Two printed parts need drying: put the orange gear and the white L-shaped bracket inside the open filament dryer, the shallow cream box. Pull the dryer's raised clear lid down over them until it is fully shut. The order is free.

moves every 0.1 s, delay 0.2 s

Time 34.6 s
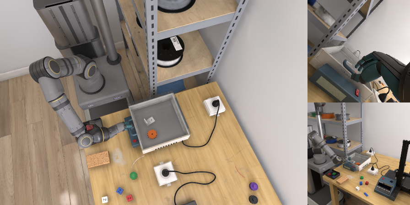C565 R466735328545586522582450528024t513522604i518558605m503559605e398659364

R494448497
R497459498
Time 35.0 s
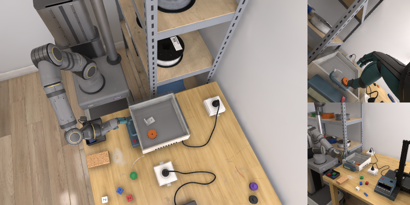C565 R463716326545587522582450528057t513505604i518575605m503574605e401653373

hold
hold
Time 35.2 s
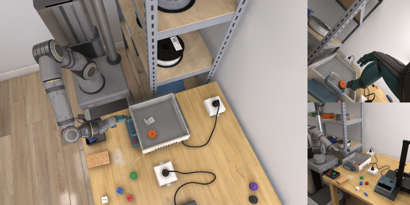C565 R463713326545586522582450528059t513504604i518576605m503575605e401653374

hold
hold
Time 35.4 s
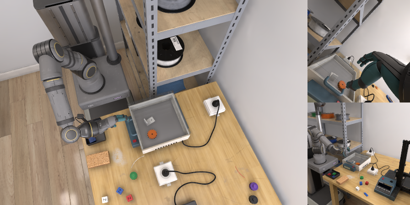C565 R463712326545586522582450528059t513503604i518576605m503575605e401653374

hold
R500501500
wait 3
